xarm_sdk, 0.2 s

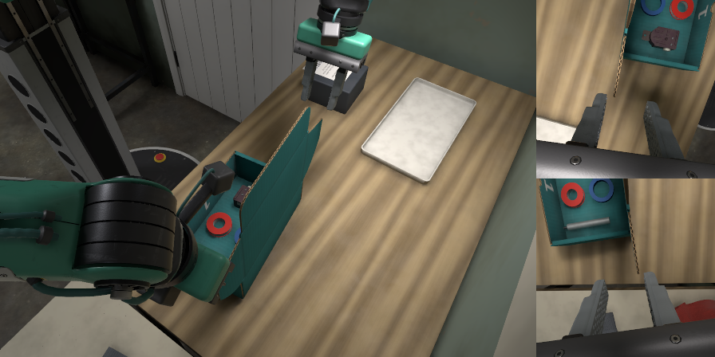R 646 -289 1024, -4 26 -96, 100 9 -1, 38. L 622 82 1025, 0 -27 -96, -100 -8 2, 39. Base. Camera 829 -412 1502, -32 50 -81, 85 53 -1
right.set_servo_cartesian([645.9, -289.0, 1024.4, -179.3, -15.5, 95.2])
right.set_gripper_position(294)
left.set_servo_cartesian([621.9, 82.1, 1025.1, 178.5, -15.4, -85.3])
left.set_gripper_position(304)
base.move(0.0, 0.0, 0.0)

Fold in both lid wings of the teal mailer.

right.set_servo_cartesian([658.0, -265.5, 998.4, -179.0, -15.4, 95.0])
right.set_gripper_position(255)
left.set_servo_cartesian([636.9, 59.5, 999.4, 177.6, -15.4, -84.7])
left.set_gripper_position(265)
base.move(0.2, -0.1, 0.0)
